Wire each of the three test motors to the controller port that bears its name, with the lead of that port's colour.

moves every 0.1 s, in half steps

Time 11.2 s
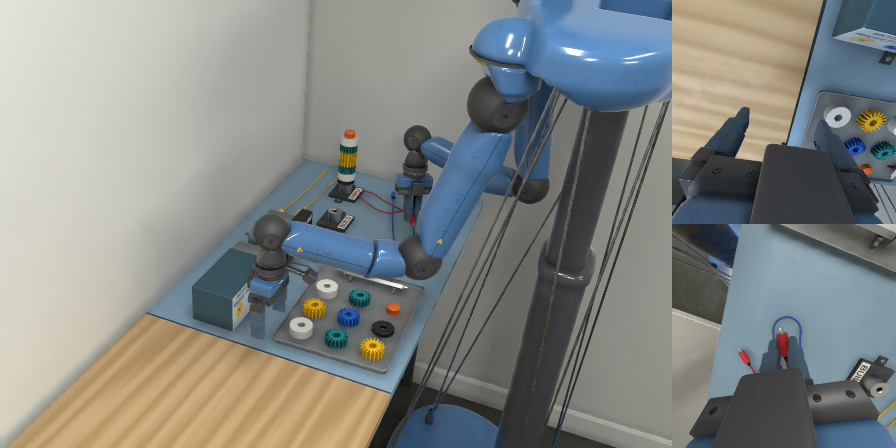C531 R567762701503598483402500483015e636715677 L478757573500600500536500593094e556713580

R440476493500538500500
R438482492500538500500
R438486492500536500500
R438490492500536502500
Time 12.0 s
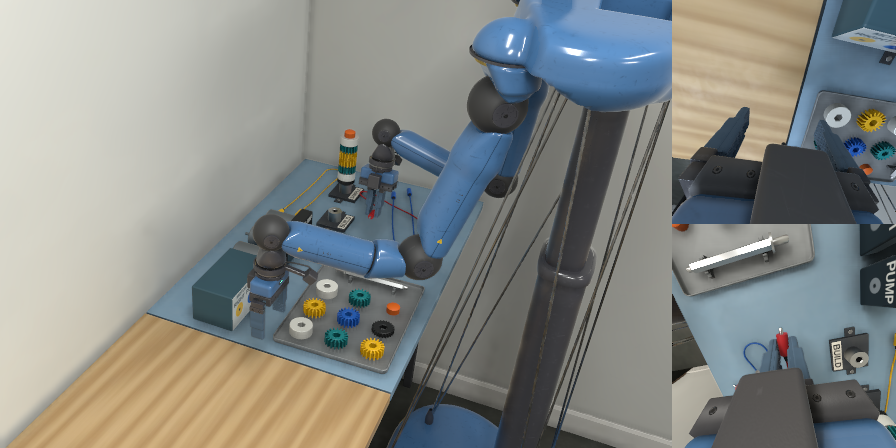C531 R539757697494599484408500539015e618716685 L478757573500600500536500593094e556713580

R440498480500538502500
R442498477500538502500
R447500469500538500500
R450500464500536500500
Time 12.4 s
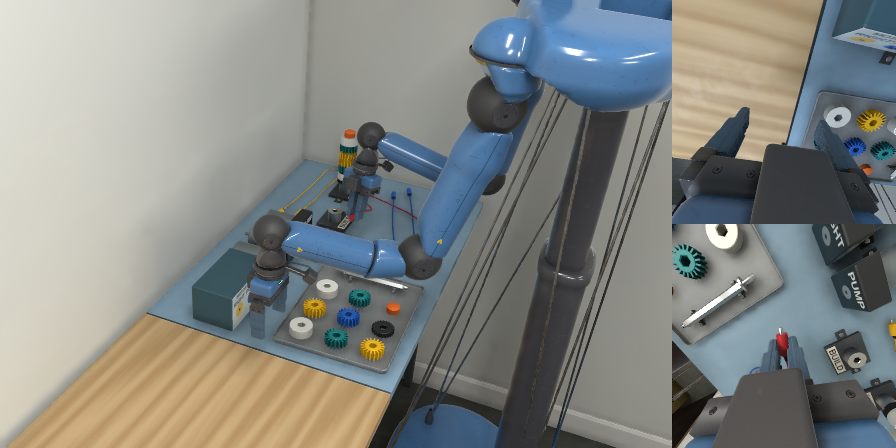C531 R525757691489599487425500566015e610716686 L478757573500600500536500593094e556713580

R453498460500536502500
R455498456500538502500
R460500453500538500500
R462500451500538500500
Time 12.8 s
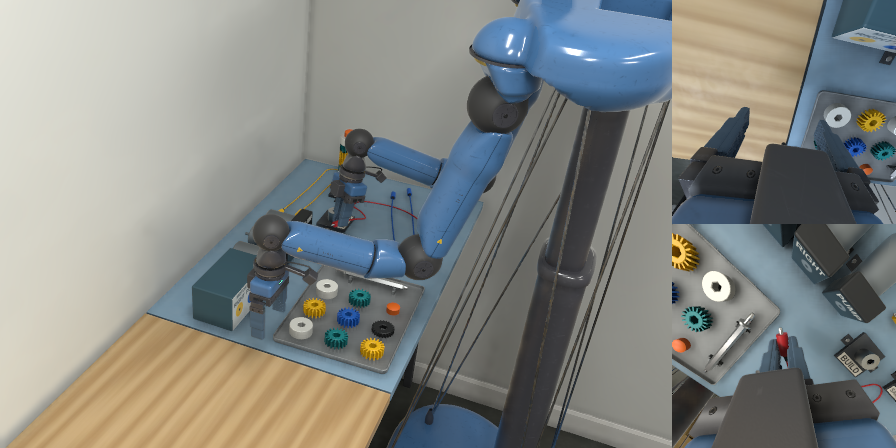C531 R515757681485599492447499585015e603715684 L478757573500600500536500593094e556713580

R466502451498538500500
R466506451498538500500
R466510451500538500500
R466512451500536502500
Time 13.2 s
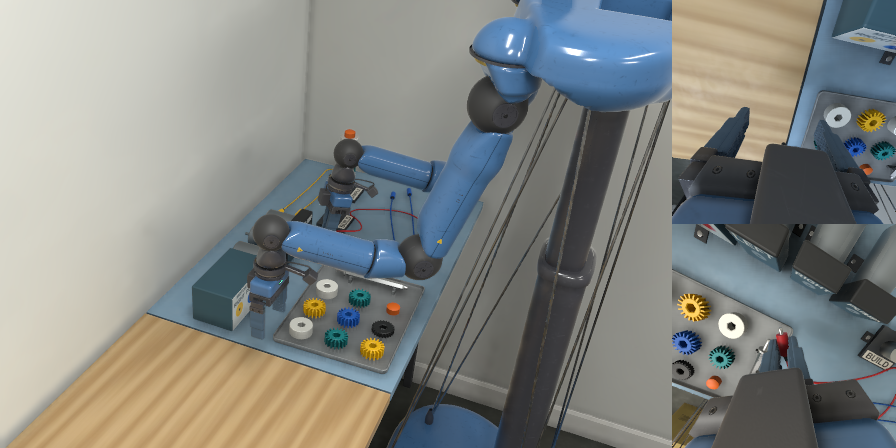C531 R507759670484599496474500596015e596713681 L478757573500600500536500593094e556713580

R467518454500536502500
R469524454500538500500
R469530456500538500500
R471534460500538500500
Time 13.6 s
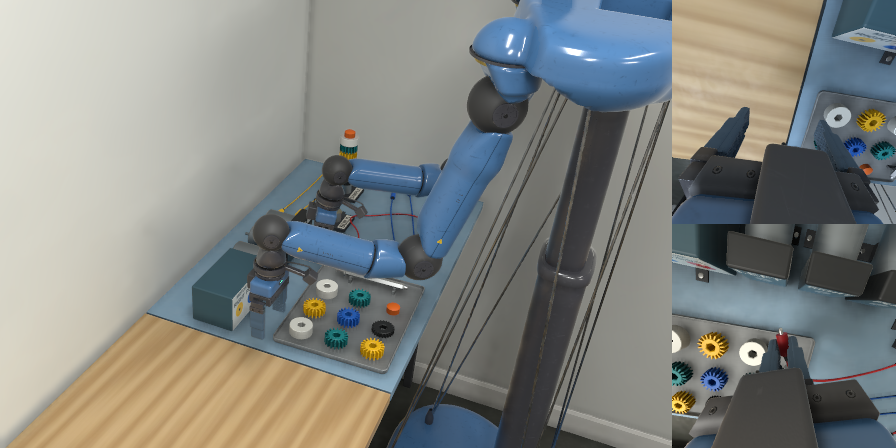C531 R501765660483599501502499600015e589711677 L478757572500600500536500593094e556713580

R470536462498538502500
R470538466498536502500
R465536473500534500500
R460532483500530500500
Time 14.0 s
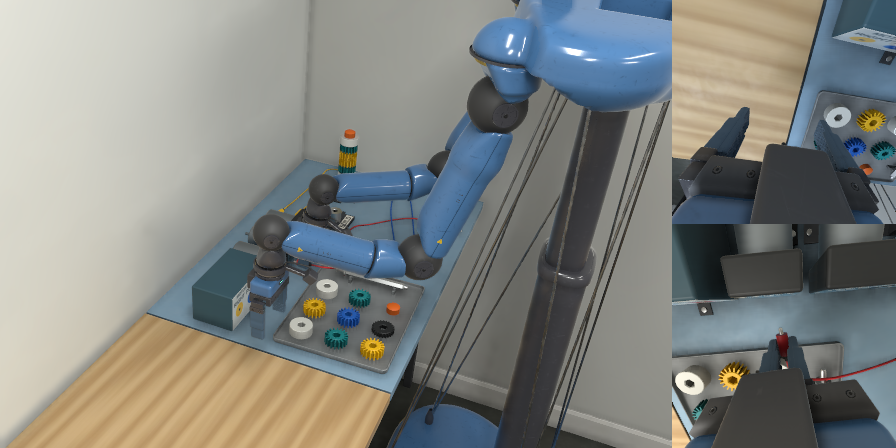C531 R493773653484599505529499596015e580706672 L478757572500600500536500593094e556713580

R460524495500522500500
R465516504500512500500
R479506503
hold
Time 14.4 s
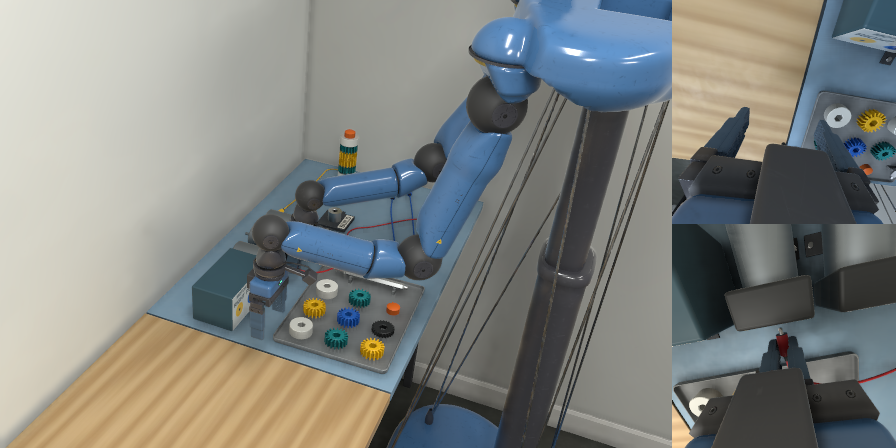C531 R487776653484599507536500593015e571701670 L478757572500600500536500593094e556713580

hold
hold
hold
R491500505500500502500
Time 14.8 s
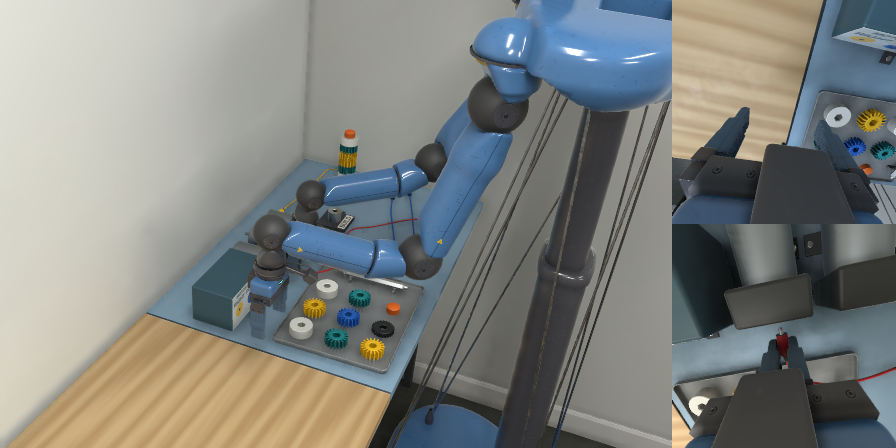C531 R487776653484599507536500593015e572701670 L478757572500600500536500593094e556713580

R481502510
R474500511
R475498509
R475498509
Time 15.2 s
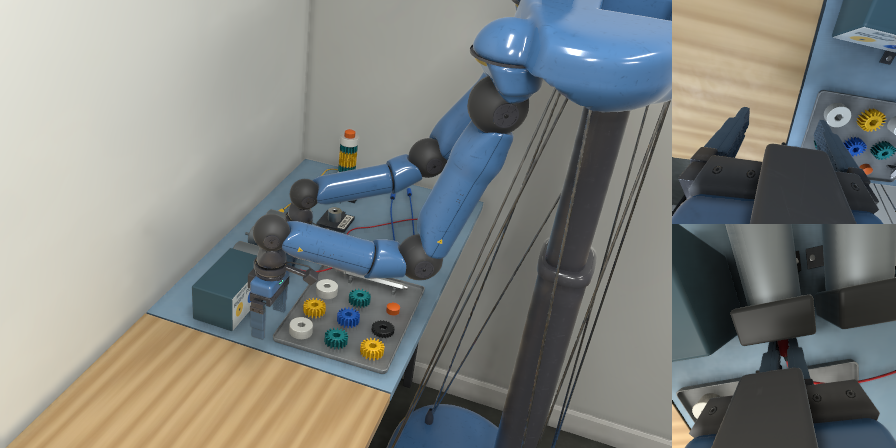C531 R483776655484599506536500593015e567698670 L479757572500600500536500593094e557713580

R470500512
R474500511
hold
hold
